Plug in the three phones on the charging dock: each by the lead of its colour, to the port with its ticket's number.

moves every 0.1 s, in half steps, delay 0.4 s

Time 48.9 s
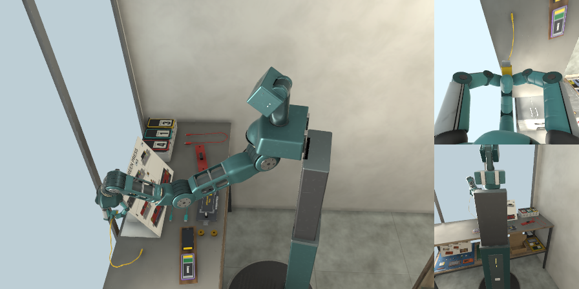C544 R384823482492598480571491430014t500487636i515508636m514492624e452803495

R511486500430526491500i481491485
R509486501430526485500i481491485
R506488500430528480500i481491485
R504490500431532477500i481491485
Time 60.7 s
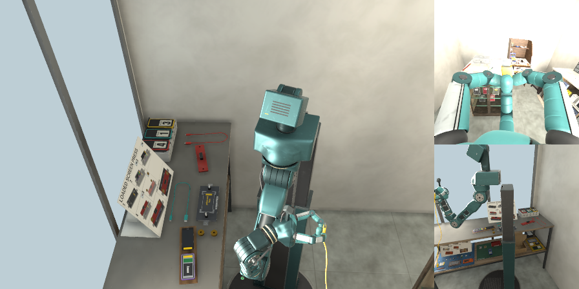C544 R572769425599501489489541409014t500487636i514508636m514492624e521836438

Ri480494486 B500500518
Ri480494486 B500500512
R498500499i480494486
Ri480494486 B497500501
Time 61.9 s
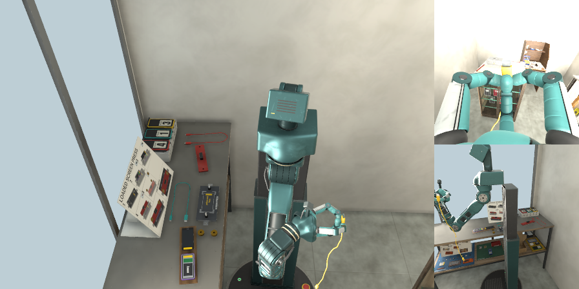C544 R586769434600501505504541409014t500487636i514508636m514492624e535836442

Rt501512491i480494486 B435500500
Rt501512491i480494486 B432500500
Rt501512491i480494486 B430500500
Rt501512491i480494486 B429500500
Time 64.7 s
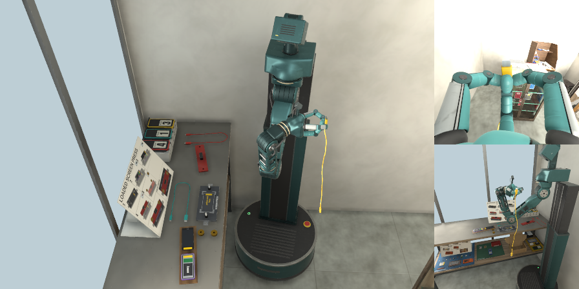C544 R592769546600501492492541409014t500487636i514508636m514492624e541836557

Rt501512491i480495486 B500500430
Rt501512491i480495487 B500500426
Rt501512491i480495487 B500500423
R499500501t501512491i480495487 B500500420
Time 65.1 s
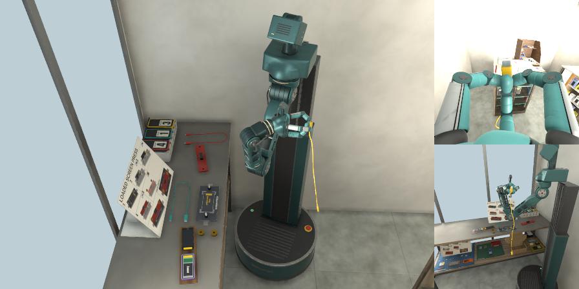C544 R576769543597501475477541412014t500487636i514508636m514492624e528836563

Rt501512491i480495487 B500500418
Rt501512491i480495487 B500500417
Rt501512491i480495487 B500500415
Rt501512491i480495487 B500500414
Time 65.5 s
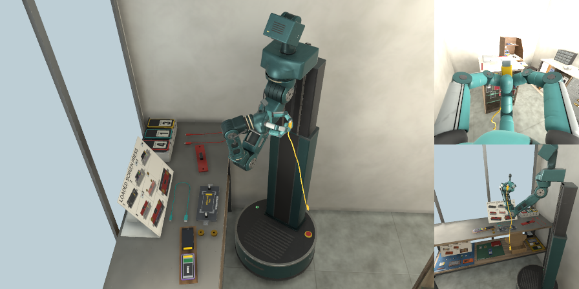C544 R556769543589501454458541419014t500487636i514508636m514492624e513836573

Rt501512491i480495487 B500500414
Rt501512491i480495487 B500500414
Rt501512491i480495487 B500500415
Rt501512491i480495487 B500500416
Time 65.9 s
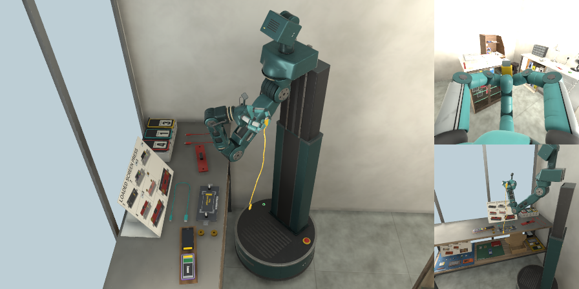C544 R533769549575501434439541432014t500487636i514508636m514492624e499836588

Rt501512491i480495487 B500500418
Rt501512491i480495487 B500500420
Rt501512491i480495487 B500500423
Rt501512491i480495487 B500500426
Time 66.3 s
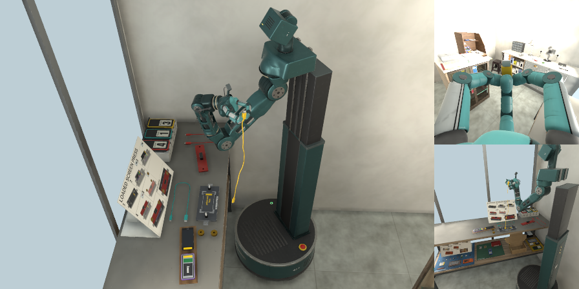C544 R512769560556501417424541450014t500487636i514508636m514492624e489836607

Rt501512491i480495487 B500500430
Rt501512491i480495487 B500500435
Rt501512491i480495487 B500500439
Rt501512491i480495487 B500500443
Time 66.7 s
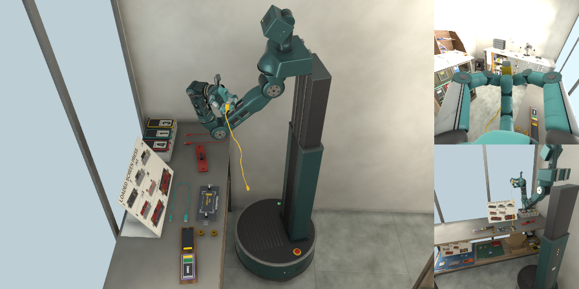C544 R496769575534501406414541469014t500487636i514508636m514492624e485836626

Rt501512491i480495487 B500500448
Rt501512491i480495487 B500500455
Rt501512491i480495487 B500500461
Rt501512491i480495487 B500500466
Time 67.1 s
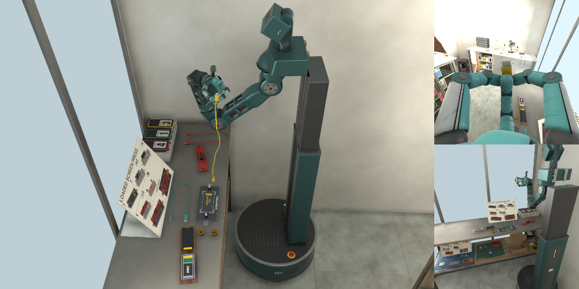C544 R486769589517501401410541485014t500487636i514508636m514492624e485836643

Rt501512491i480495487 B500500472
R501500497t501512491i480495487 B500500478
Rt501512491i480495487 B500500485
Rt501512491i480495487 B500500491
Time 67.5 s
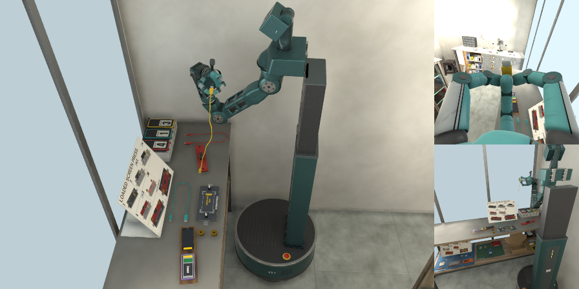C544 R480769603501501400409541500014t500487636i514508636m514492624e487836654

R499500498t501512491i480495487
Rt501512491i480495487
Rt501512491i480495487
Rt501512491i480495487
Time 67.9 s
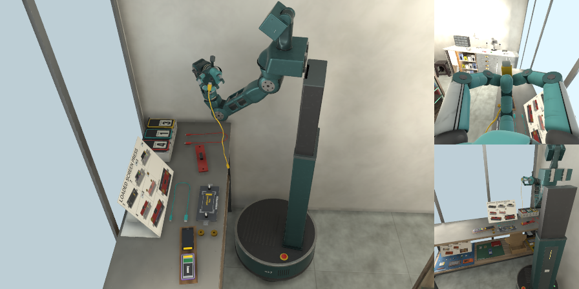C544 R478769609493501400409541506014t500487636i514508636m514492624e488837660

Rt501512491i480495487
Rt501512491i480495487
Rt501512490i480495487
Rt501513490i480495487
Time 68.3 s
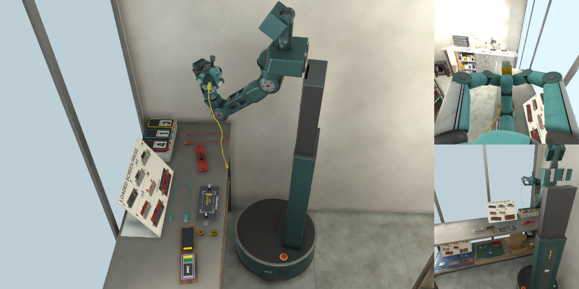C544 R478769609493501400409541507014t500487636i514508636m514492624e488837660

Rt501512490i480495487
Rt501512491i480495487
Rt501512491i480495487
Rt501512491i480495487
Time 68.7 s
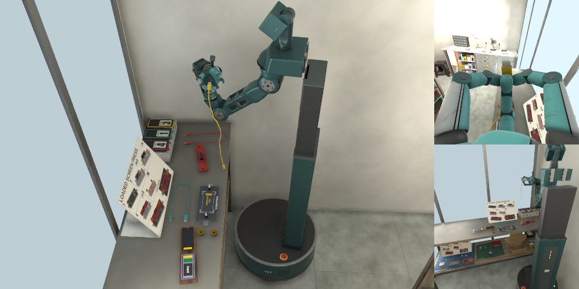C544 R478769609493501400409541507014t500487636i514508636m514492624e488836660

Rt501512490i480495487
Rt501512490i480495487
Rt501512490i480495487
Rt501512491i480495488
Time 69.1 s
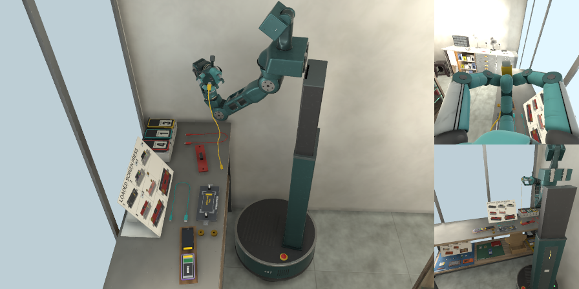C544 R478769609493501400409541507014t500487636i514508636m514492624e488836660

Rt501512491i480495488
Rt501512491i480495488
Rt501512490i480495487
Rt501512490i480495487
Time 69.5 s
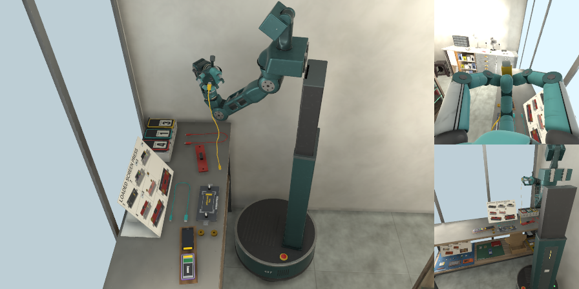C544 R478769609493501400409541507014t500487636i514508636m514492624e488836660

Rt501512490i480495487
Rt501512491i480495488
Rt501512491i480496488
Rt501512490i480496487
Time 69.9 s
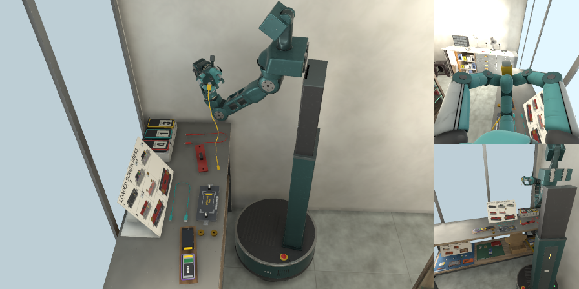C544 R478769609493501400409541507014t500487636i514508636m514492624e488836660

Rt501512490i480496487
Rt501512491i480496488
Rt501512491i480496488
Rt501512491i480496488
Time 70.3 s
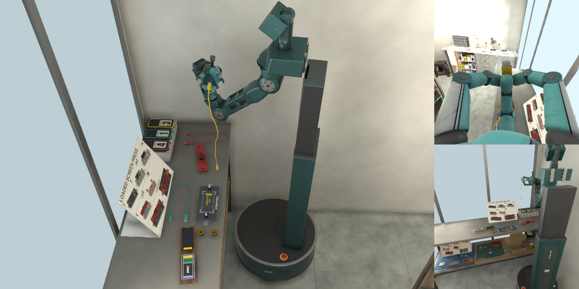C544 R478769609493501400409541507014t500487636i514508636m514492624e488836660

Rt501512491i480496488
Rt501512491i480496488
Rt501512491i480496488
Rt501512491i480496488
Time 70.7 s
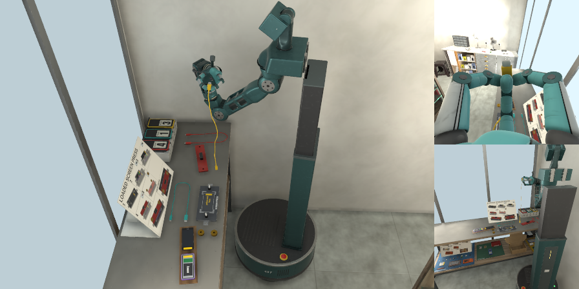C544 R478769609493501400409541507014t500487636i514508636m514492624e488836660

Rt501512491i480496488
Rt501512491i480496488
Rt501512491i480496488
Rt501512491i480496488
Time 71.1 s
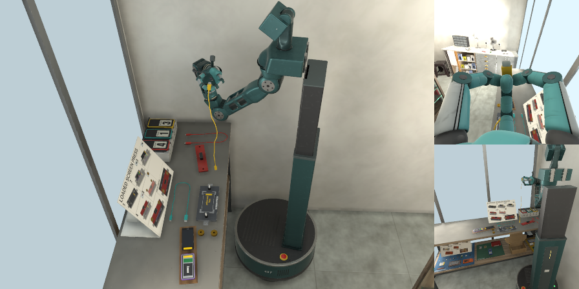C544 R478769609493501400409541507014t500487636i514508636m514492624e488836660

Rt501512491i480496488
Rt501512491i480496488
Rt501512491i480496488
R499506503500500496500t501512491i480496488
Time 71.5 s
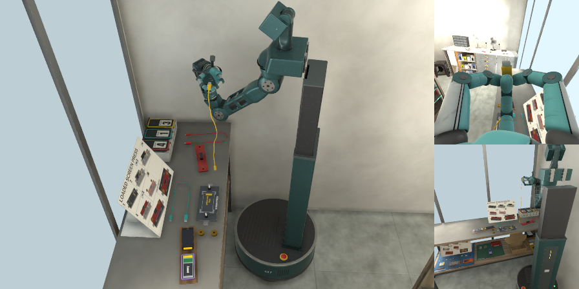C544 R478769609493501400409541507014t500487636i514508636m514492624e488836660

R495516504501498491500t501512491i480496488
R491530510500498485500t501512491i480496488
R486544514500498478500t501512491i480496488
R483560516500498474500t501512491i480496488
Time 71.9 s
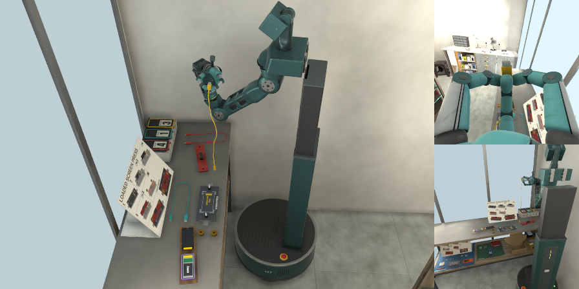C544 R478769609493501400409541507014t500487636i514508636m514492624e488836660

R478572515499500470500t501512491i480496488
R473576513499506472500t501512491i480496488
R465576510500514478500t501512491i480496488
R456574503502522484500t501512491i480496488
